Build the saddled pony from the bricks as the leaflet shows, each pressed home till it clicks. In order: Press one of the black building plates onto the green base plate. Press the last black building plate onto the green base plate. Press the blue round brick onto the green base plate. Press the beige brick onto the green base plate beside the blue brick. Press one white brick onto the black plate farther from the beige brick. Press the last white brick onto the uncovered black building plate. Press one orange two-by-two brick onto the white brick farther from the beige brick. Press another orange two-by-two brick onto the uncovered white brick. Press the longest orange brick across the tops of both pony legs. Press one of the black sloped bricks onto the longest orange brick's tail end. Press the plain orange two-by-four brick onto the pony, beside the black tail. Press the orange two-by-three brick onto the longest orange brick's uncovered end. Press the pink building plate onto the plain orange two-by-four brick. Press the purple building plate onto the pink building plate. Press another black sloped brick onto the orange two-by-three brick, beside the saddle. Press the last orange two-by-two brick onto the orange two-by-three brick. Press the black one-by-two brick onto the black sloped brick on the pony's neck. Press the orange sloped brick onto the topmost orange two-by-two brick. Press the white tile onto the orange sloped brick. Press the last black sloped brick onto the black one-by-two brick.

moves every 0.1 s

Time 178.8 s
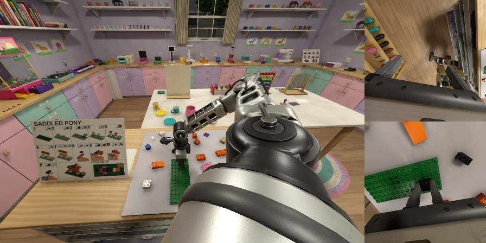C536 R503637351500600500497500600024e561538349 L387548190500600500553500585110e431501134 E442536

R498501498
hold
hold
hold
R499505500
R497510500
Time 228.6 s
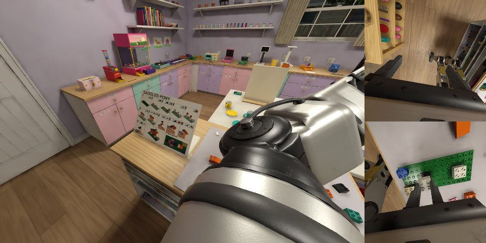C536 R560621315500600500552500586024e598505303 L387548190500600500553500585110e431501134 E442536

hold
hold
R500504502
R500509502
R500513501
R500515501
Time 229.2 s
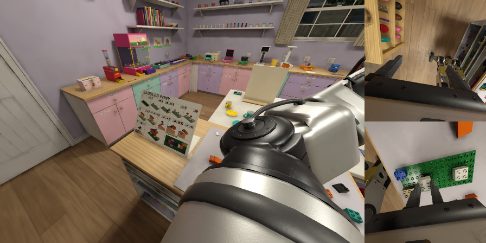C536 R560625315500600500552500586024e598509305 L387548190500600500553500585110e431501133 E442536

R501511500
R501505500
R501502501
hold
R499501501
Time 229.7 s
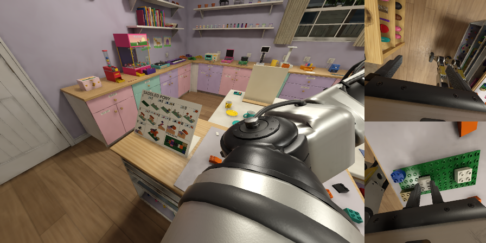C536 R561628315500600500552500586024e599512307 L387548190500600500553500585110e431501134 E442536

hold
R499502500
hold
R500506499
R500511500499500500500
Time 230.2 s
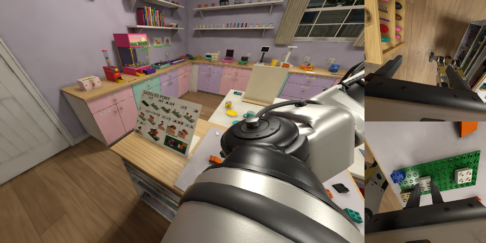C536 R560629315500600501552499586024e599514307 L387548190500600500553500585110e431501134 E442536

R500509500
hold
hold
R500504500
R500500500499500500512
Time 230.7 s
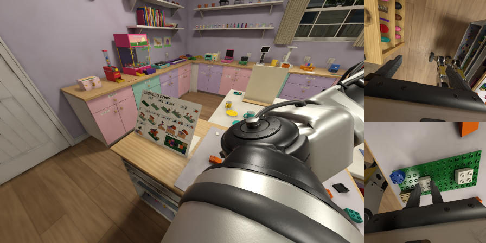C536 R560629316500600500552500586024e599514307 L387548190500600500553500585110e431501134 E442536

hold
hold
R500499500
R500498500
R500493500
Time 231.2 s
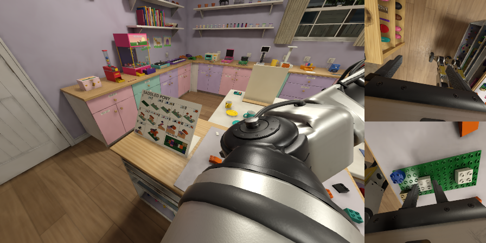C536 R560628315500600500552500586036e599513307 L387548190500600500553500585110e431501134 E442536

R501487500
R507487504500502500500
R514490510500506500500
R527494519500511500500
R538498526500516500500
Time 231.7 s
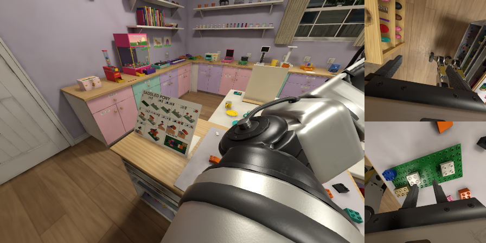C536 R570623322500600499562500578036e596503306 L387548190500600500553500585110e431501134 E442536

R541500528500517500500
R540500529500516500500e489492514
R542500531501517499493e504504496
R545500533501519500500e517516481
R548500533500520500500e519522481
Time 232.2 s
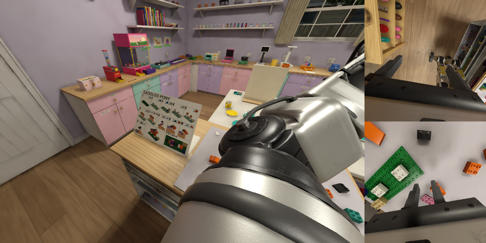C536 R594623339500600500585500553029e595502307 L387548190500600500553500585110e431501134 E442536

R549501534500521500500e516527490
R548505534500521500500
R546511533500519500500
R539513527500515499500
R527510519500511499500
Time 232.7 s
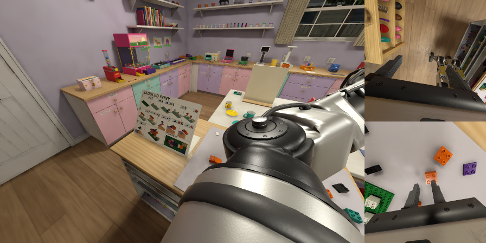C536 R617627355499600499598501521029e600519308 L387548190500600500553500585110e431501133 E442536

R515506510501506499500
R506503504501502499500
hold
hold
hold
R500505499
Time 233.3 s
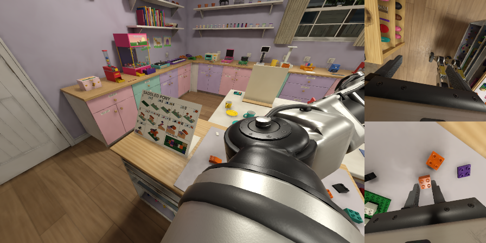C536 R620629357500600500598500517029e600523309 L387548190500600500553500585110e431501133 E442536

R500509498
R500509499
R501507500500501500500
hold
R500501500
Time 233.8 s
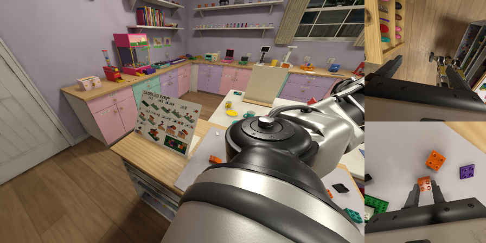C536 R620632357500600500599500517029e600526310 L387548190500600500553500585110e431501134 E442536

R500501500500500500471
hold
hold
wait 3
R499497500
R497491499500501500500
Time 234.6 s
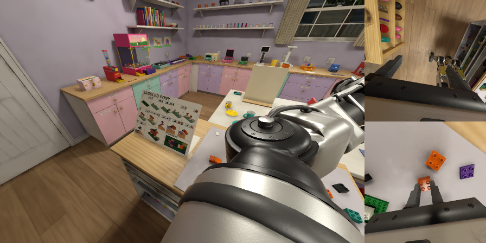C536 R620632357500600500599500517024e600525310 L387548190500600500553500585110e431501133 E442536

R489482494500505500500
R477475490500510500500
R462474483500516500500e491458494
R449477478500522500500
R443483476500525501500
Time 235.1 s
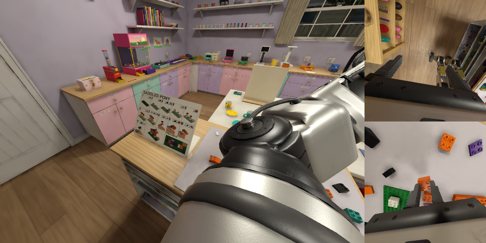C536 R604619350501600501600499492024e595505309 L387548190500600500553500585110e431501134 E442536

R442491475499526501500
R446500476499524501500
R451505477500521500500e460485537
R462507482500517500500e462493536
R475507488500512501500e469500530
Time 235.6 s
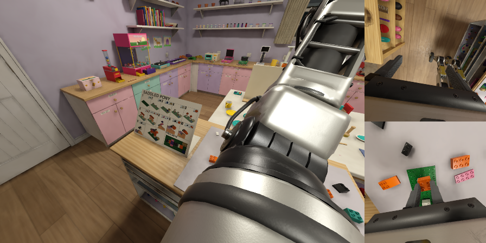C536 R576619338501600500588499453024e575492326 L387548190500600500553500585110e431501134 E442536

R488505494500507501500
R496503497
hold
hold
hold
hold
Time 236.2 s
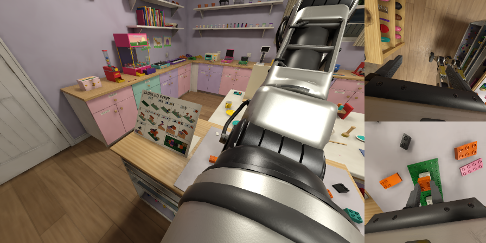C536 R573620336500600500585500448024e570493331 L387548190500600500553500585110e431501133 E442536

R502504500
R502509500
R501508500
R500504499
R500502499
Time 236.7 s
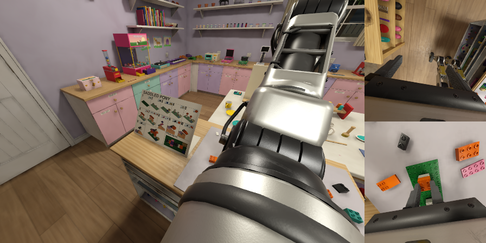C536 R573623336500600500585500448024e570496333 L387548190500600500553500585110e431501133 E442536

R501502500
R501502501
R500502502
hold
R499502501
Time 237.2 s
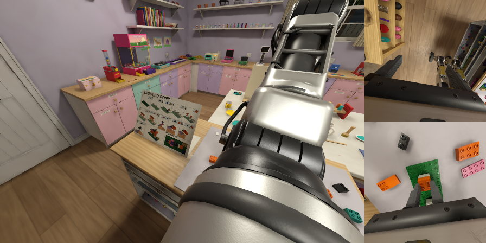C536 R573623336500600500585500448024e570496333 L387548190500600500553500585110e431501134 E442536

R499507501
R500512500
R500513500
hold
hold
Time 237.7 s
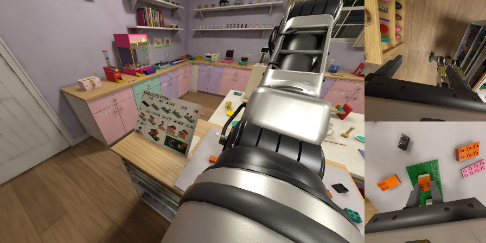C536 R574623337500600501585500448024e569497335 L387549190500600500553500585110e432501134 E442536

hold
R500506501
R500501501
R499501500499500500500
hold
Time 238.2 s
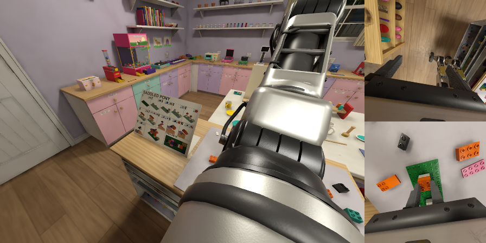C536 R573623336501600500585499448024e569496334 L387548190500600500553500585110e431501134 E442536

hold
R501501500
R501501501
hold
R500500501
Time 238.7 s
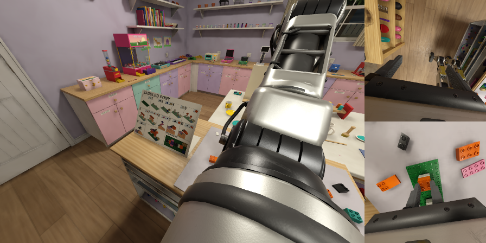C536 R573623336500600500585499448024e570496334 L387548190500600500553500585110e431501134 E442536

R499502501
R500507500
R500512500
R500511500
hold
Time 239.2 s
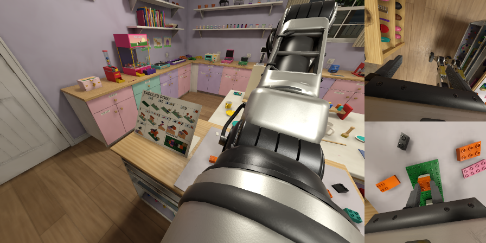C536 R573624337501600500585499448024e569498336 L387549190500600500553500585110e432501134 E442536

hold
hold
R500505500
R500501500499500501512
R500500500
R501500500500500500500
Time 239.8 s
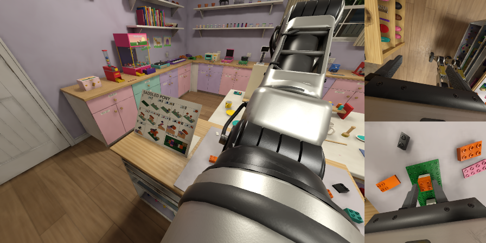C536 R573624336500600499585500448036e570497334 L387548190500600500553500585110e431501133 E442536

R501499500
R500498500
R500493500
R501487501
R507486505
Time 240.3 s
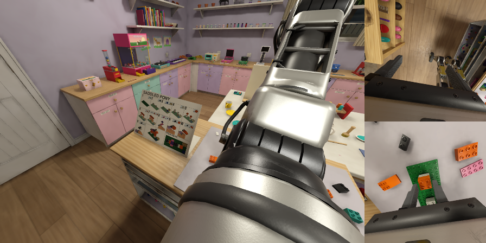C536 R573621336500600500585500448036e571494331 L387548190500600500553500585110e431501133 E442536

R516489511
R531495520500501500500
R543499528e535516473
R550501532500501500500e530523480
R552503535500501500493e526529487
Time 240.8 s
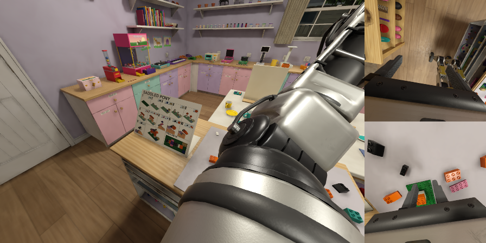C536 R592618348500600500584500446036e588499316 L387548190500600500553500585110e431501134 E442536

R553508536500501500500
R553513535
R549517532500501499500
R544519529
R535516524501501499500
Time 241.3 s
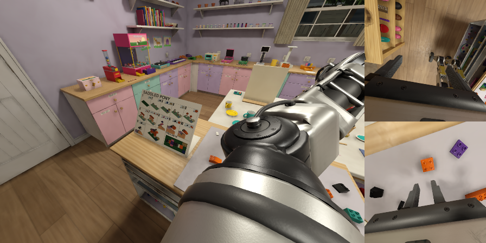C536 R620625366499600499583500445029e595522319 L387548190500600500553500585110e431501134 E442536

R524510517
R513505510
hold
hold
R501505500e502506498
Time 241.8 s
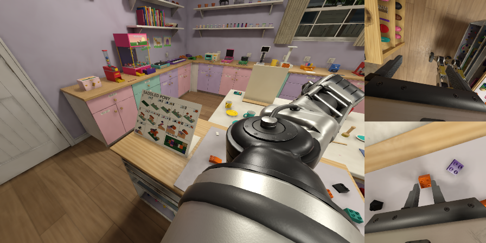C536 R626628371500600500583500444029e594531323 L387548190500600500553500585110e431501134 E442536

R501510500e502511498
R500510500e501511498 Le499501500
R500507500e501508499
Re501504499
hold
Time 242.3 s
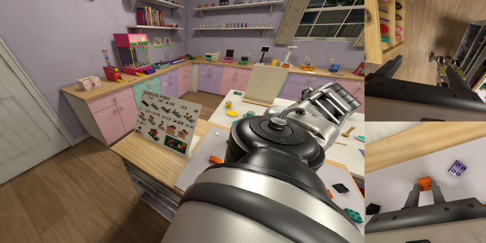C536 R626632371500600500583500444029e594535322 L387548190500600500553500585110e431501134 E442536

hold
R500501500500500500471
hold
hold
hold
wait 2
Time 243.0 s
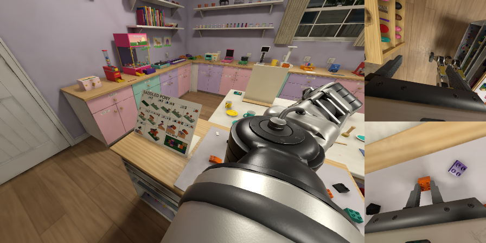C536 R626632371500600500583500444024e595535321 L387548190500600500553500585110e431501134 E442536

R499491499
R496479498
R484468496e507467487
R472461495e505457483
R458467493e498454487
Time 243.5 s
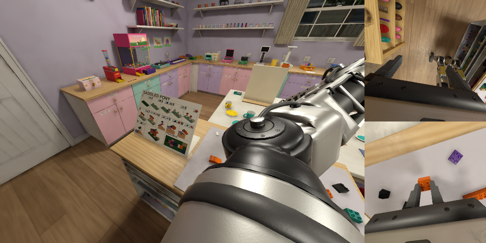C536 R617617369501600500583499444024e596521316 L387548190500600500553500585110e431501134 E442536

R444481490e492460494
R436492488e486465503
R435499486e482471509
R435501486e481478513
R435501487e479482515
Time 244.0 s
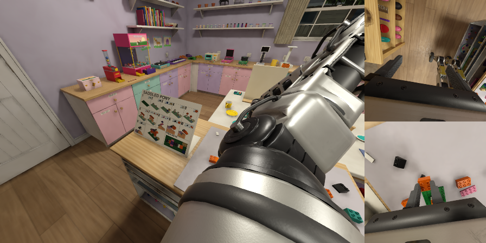C536 R582614362501600500583499444024e588502319 L387548190500600500553500585110e431501133 E442536

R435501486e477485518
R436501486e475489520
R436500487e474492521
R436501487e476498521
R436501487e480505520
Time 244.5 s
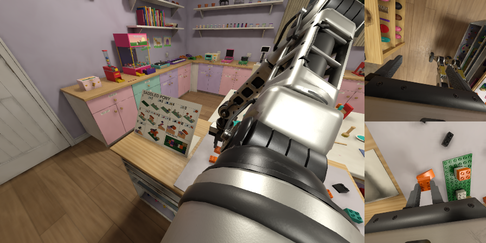C536 R547614355501600500583499445024e574496330 L387548190500600500553500585110e431501133 E442536

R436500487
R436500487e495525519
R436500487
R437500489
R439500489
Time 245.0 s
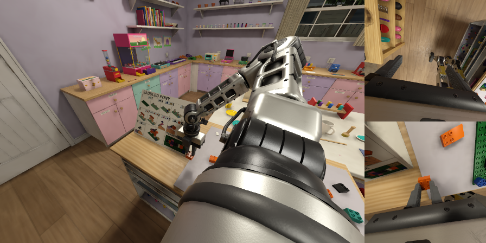C536 R511614348501600500583499444001e570513342 L387548190500600500553500585110e431501133 E442536

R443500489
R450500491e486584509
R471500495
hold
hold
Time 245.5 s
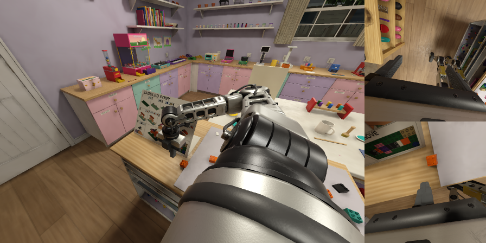C536 R495614345500600500583500444000e565544346 L387548190500600500553500585110e431501133 E442536

R505504502497500496529
R509509505494500491500
R514515507492500488500
R518519508491500487500
R517521509491500487500
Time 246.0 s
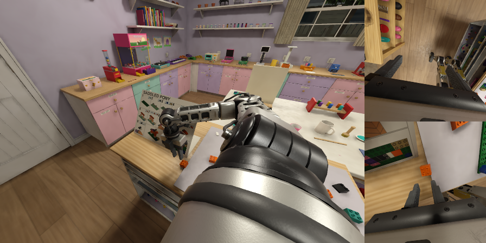C536 R501621348519597487580477445029e561552346 L387548190500600500553500585110e431501133 E442536

R514522508492500488500
R511519505495499491500
R506514503498500496500
R503508501499500498500
hold
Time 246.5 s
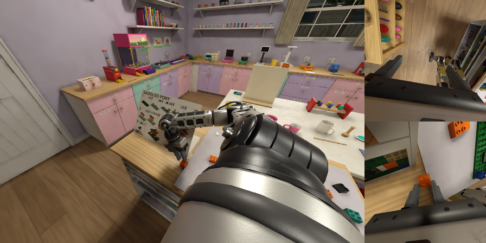C536 R505629350530593479577463448029e557560346 L387548190500600500553500585110e431501133 E442536

hold
hold
R501504500501501501500
R503509499
R503510499
R502508499
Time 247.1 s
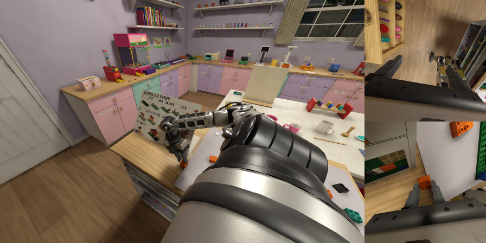C536 R506632350529593480577464447029e557560345 L387548190500600500553500585110e431501133 E442536

R501505499
R501502499
hold
R500501500500500500471
hold
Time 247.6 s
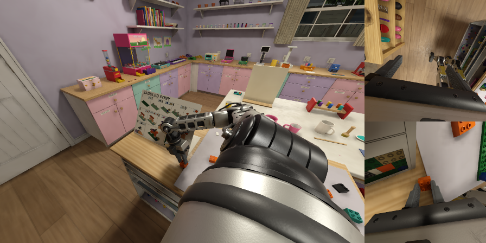C536 R507633350530593480577464447027e558560345 L387548190500600500553500585110e431501133 E442536

hold
hold
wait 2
R499497499501500501500
R496491498502500503500
R490482498505500507500
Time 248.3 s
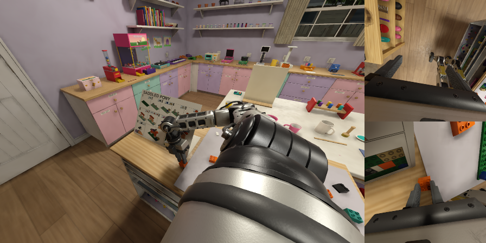C536 R505630349526595483578469446024e558559345 L387548190500600500553500585110e431501133 E442536

R484475497508500511500
R481472496509500514500
R480473495509500515500
R484480496508500513500
R489487497506500509500
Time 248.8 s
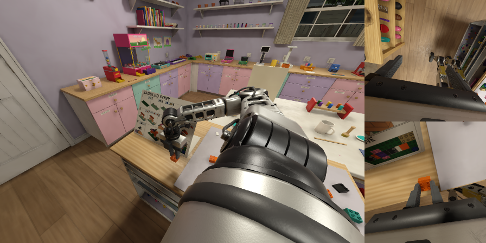C536 R496617347502600499582498443024e565546346 L387548190500600500553500585110e431501133 E442536

R494494498502500505500
hold
hold
hold
B497500500
B488500500
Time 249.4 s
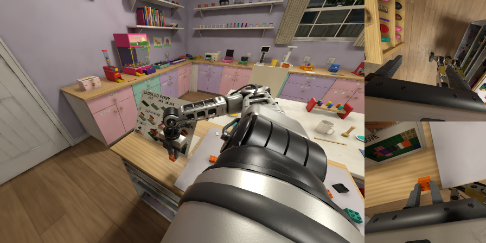C536 R495617347500600500582500443024e566544346 L387548190500600500553500585110e431501133 E442536

B475500500
B462500500
B452500500
B445500499
B440500499
